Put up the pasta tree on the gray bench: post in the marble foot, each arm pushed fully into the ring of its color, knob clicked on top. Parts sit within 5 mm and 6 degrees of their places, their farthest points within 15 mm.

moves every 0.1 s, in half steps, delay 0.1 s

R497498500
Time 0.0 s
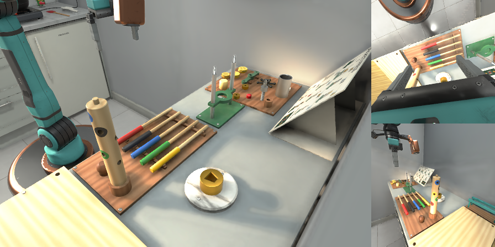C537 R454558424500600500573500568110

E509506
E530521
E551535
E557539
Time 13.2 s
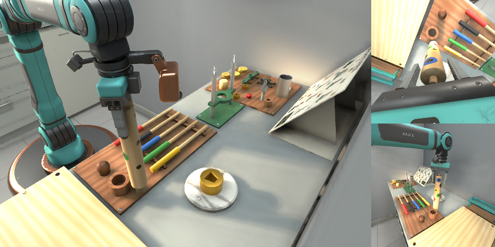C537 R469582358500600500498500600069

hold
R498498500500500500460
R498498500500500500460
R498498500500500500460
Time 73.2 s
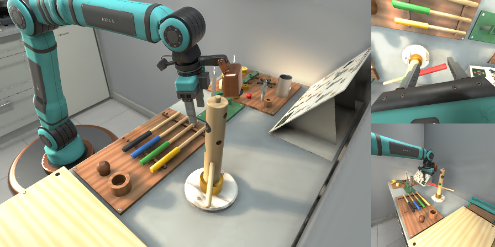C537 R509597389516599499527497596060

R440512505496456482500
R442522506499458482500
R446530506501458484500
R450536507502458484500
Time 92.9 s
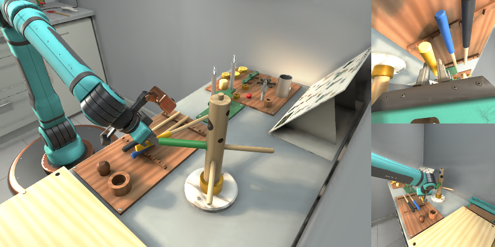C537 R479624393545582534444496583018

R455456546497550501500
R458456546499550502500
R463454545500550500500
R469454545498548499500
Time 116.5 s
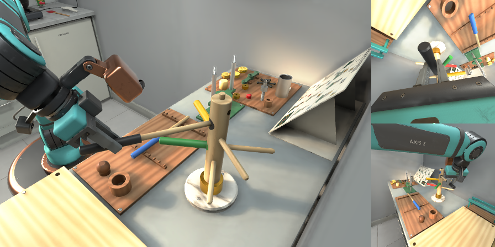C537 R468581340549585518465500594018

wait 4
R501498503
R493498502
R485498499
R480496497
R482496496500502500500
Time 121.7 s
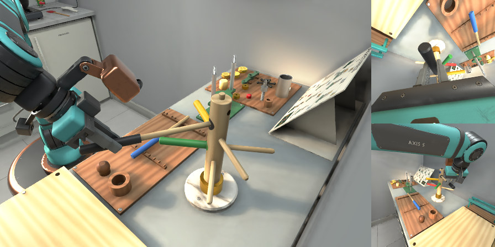C537 R468581340553583519466500594018

R507490505514502456500
R507490505515502454500
R505490504517500453500
R505490504517500453500
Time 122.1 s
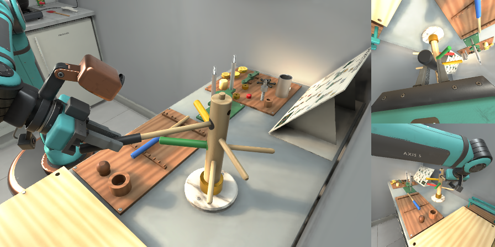C537 R469580340569568524466501594018

R503490503517500453500
R503490503516500455500
R501490504516500457500
R501490503515500459500
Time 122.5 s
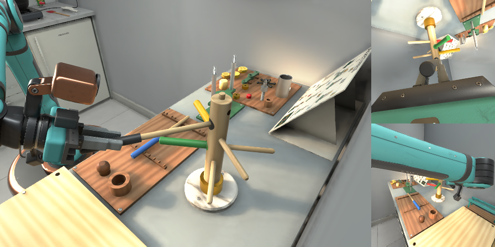C537 R470579341584545530466501594018

R501492503512502466500
R499494502510502474500
hold
hold
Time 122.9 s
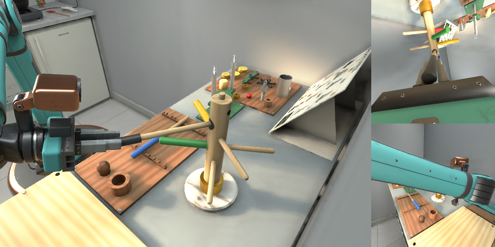C537 R470578341592523533466500594018

hold
hold
R499496502501502498500
hold
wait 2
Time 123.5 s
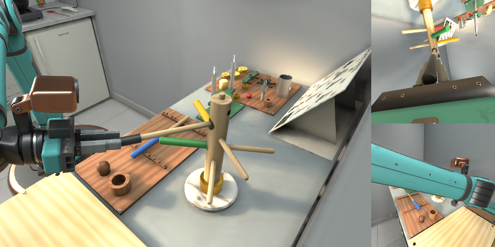C537 R470578341592521533466500594018

R501498503
R505498504
R509498505
R514500507
R521500507
R530500511
R538500513
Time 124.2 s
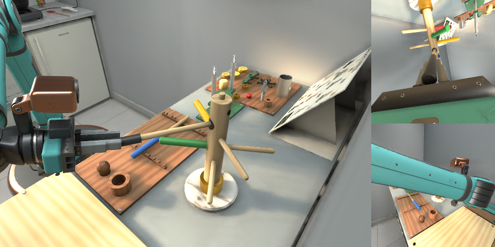C537 R470578341592521533466500594019

R539500514
R535498515
hold
hold
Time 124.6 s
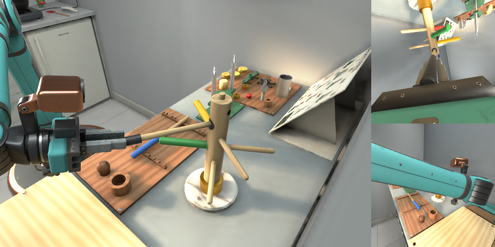C537 R472578341592521534465500594019

hold
hold
hold
R529500513
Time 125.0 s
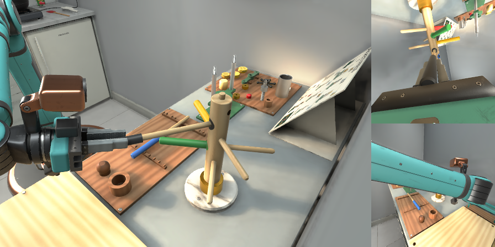C537 R473578341592521534466500594018

R533500514
R535502515
hold
R531500514
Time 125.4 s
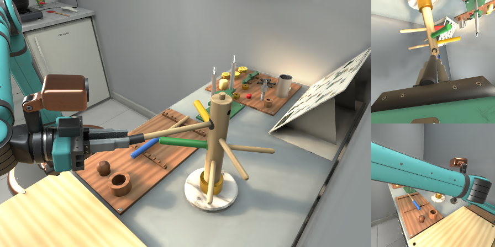C537 R474578342592521534466500594018

hold
hold
hold
R547500522
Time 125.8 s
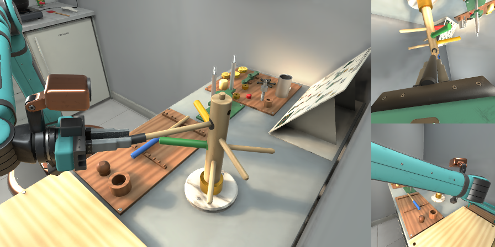C537 R475578342592521534466500594018

R570498530
R592498540
R603500544
R608500543
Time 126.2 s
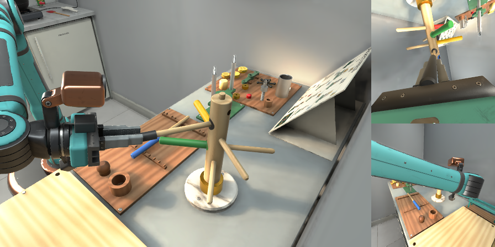C537 R482578345592522533466500594018

R610502544
R610502544
R608504543
R602504541
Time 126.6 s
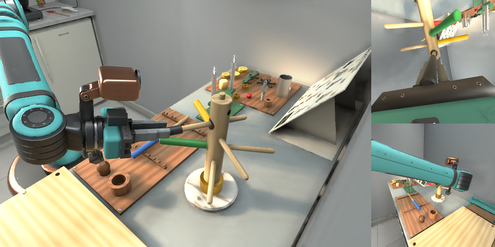C537 R495578350592523533466500594018

R593502536
R580502531
R569500527
R561500524
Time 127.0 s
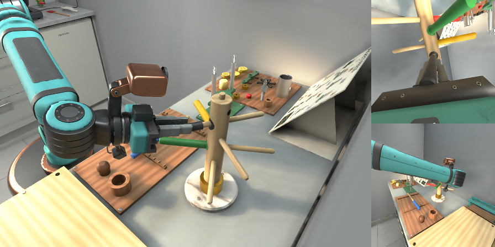C537 R506579354592523533466500594018

R556500522
R546500519
hold
hold
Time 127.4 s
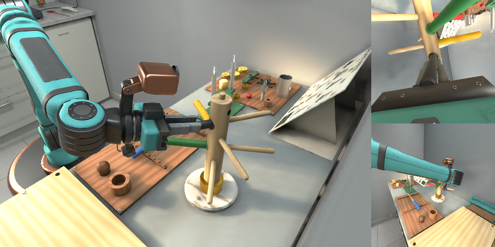C537 R510579355592522533466500594018

hold
hold
R531498513499502496500
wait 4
R514498507
R501496503500500500510
R497496501
R497496501
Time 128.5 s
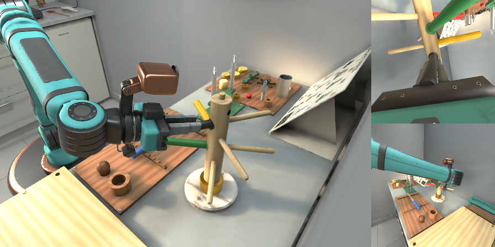C537 R510579355592522534466500594026

hold
hold
hold
hold
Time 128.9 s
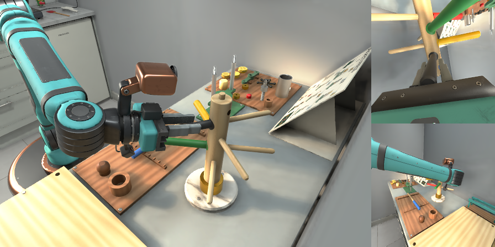C537 R509579355592522534466500594028

hold
R484484503
R464470504
R434470518495494507500
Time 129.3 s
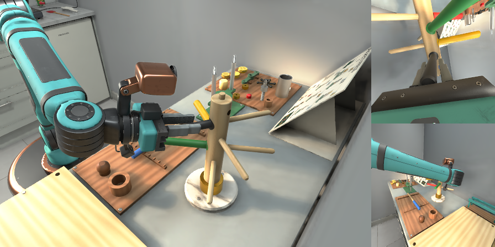C537 R509579355592522533466500594028

R413482541493490514500
R407510566490482522500
R413536586487478527500
R422562593485476531500
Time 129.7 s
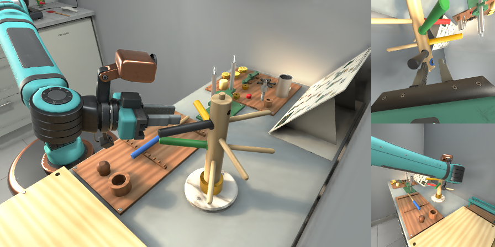C537 R499575358589527536463501593028

R429574597482476534500
R435584595481474533500
R441592591482474533500
R448598588481474533500
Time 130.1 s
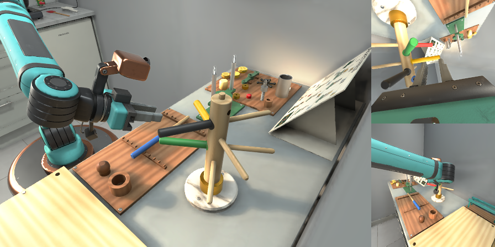C537 R484587375576547544449501586028

R456604583479474532500
R458606581478474528500
R462608577477474528500
R467608569476474527500
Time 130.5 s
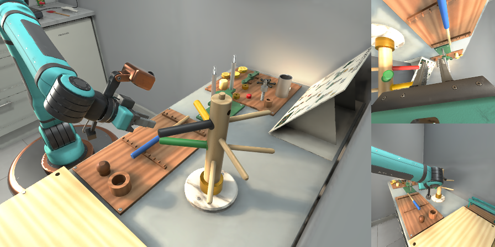C537 R476605390559565548437501577028

R473602558478476526500
R480588542481480520500
R486570525486486514500
R491544511491492508500
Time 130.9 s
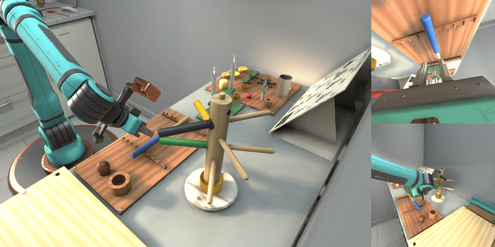C537 R472623400542578545426500568028

R496522504496496504500
hold
hold
hold
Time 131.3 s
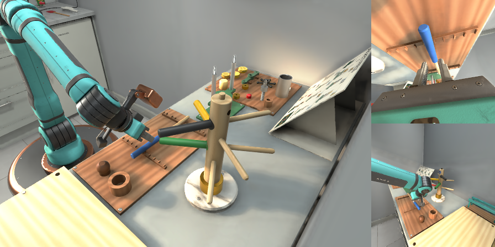C537 R471629401538582544424500565028

hold
hold
R497498500
hold
hold
R497496500
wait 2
R498498501
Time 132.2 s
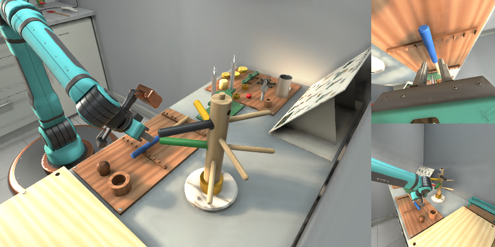C537 R470629401538582544424500565028

R498502501
R496518501498500501500
R496536501
R496548501498498501500
R496548501
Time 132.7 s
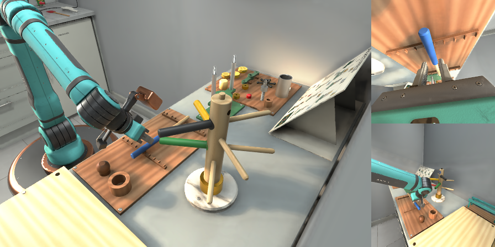C537 R470631401537582543424500565028

R497534500
R498518501
R498506501
hold
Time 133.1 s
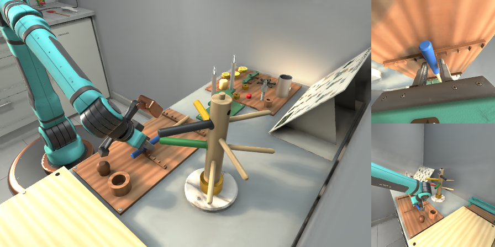C537 R470638401537582543423500564028

R498498501500500500472
hold
hold
hold
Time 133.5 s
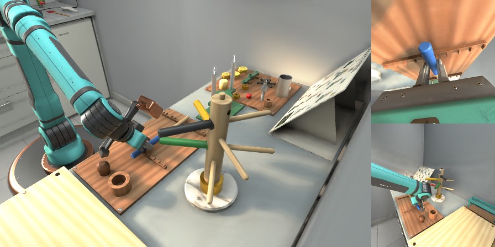C537 R470638401537582543423500564018

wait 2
R498474501
R495448504500504500500
R488424513500516500500
R480416522500530500500
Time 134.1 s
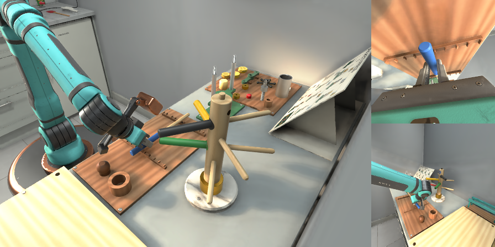C537 R470634401537582543424500565018

R473414527500540500500
R469414528500544500500
R467416527500546500500
R469416526497546500500
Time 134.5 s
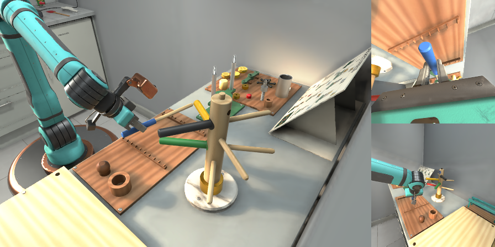C537 R466621405544583535438500579018

R472418527497546501500
R476418525498546499500
R478418522500548500500
R481418520500548500500
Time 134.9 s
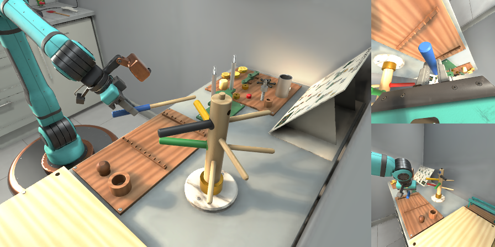C537 R461606409552583519465500594018

R487420515500546500500
R494422509500546500500
R500428502500546500500
R507430495500546500500
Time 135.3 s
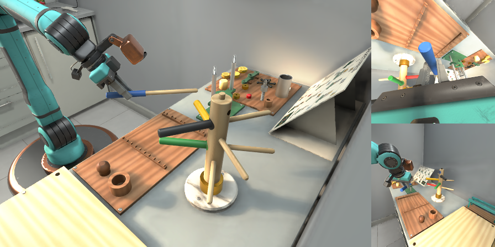C537 R459593412555583505492500600018

R513436489500546500500
R518442484500548502500
R522448480498548502500
R528452475498548500500
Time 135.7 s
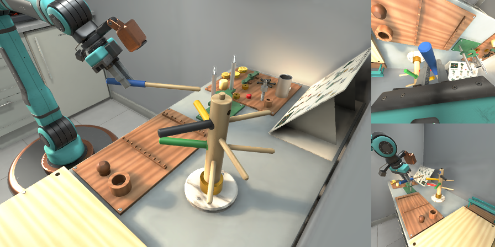C537 R461583409553584490520499598018

R533456474500546500500
R537458472500546500500
R540462471500544500500
R542466471500542500500
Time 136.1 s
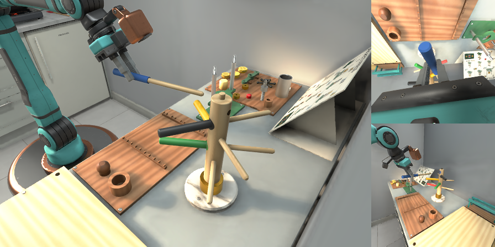C537 R467576405548584476546500589018

R539474476500536500500
R533480481500528500500
R522488489500518500500
hold
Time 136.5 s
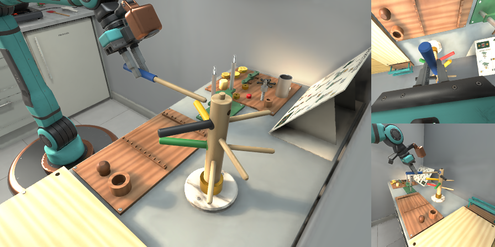C537 R474572401542585467563500578018

hold
R500498500
hold
hold
hold
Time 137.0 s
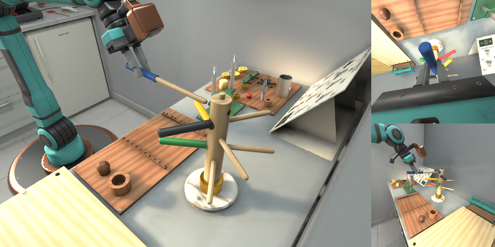C537 R475571400541585466565500576018

hold
R502498499
R506498495498500501500
R511498491
R512498490
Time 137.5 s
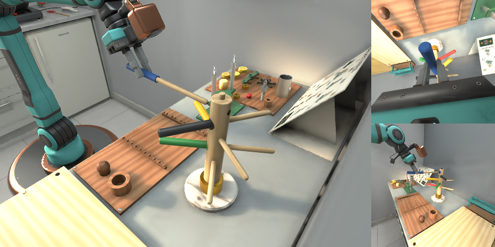C537 R476572399541585466565500576018

R512496490
R512496490
R512498490
R511498488
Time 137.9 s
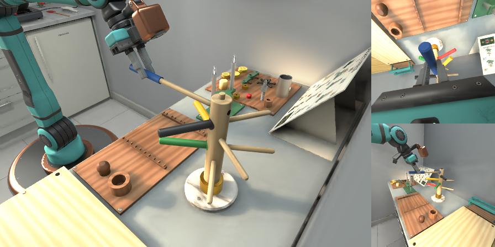C537 R478571397540585465565501576018

R508496491495500494500
R506496492490500488500
R508496494481500477500
R506494495474500469500
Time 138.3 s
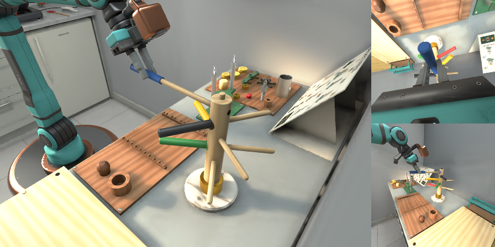C537 R479571397543582463565501576018

R505492496470498462500
R503490497469498461500
R500490497468500462500
R499490498470500465500
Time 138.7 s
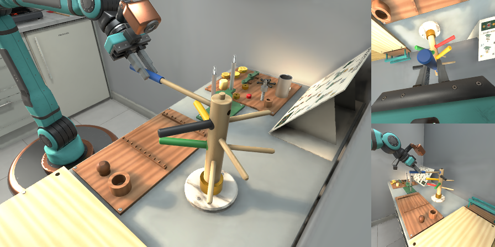C537 R480570396558565451564500577018

R500490500473500468500
R498492501475500471500
R498492501478500474500
R498494501481500477500
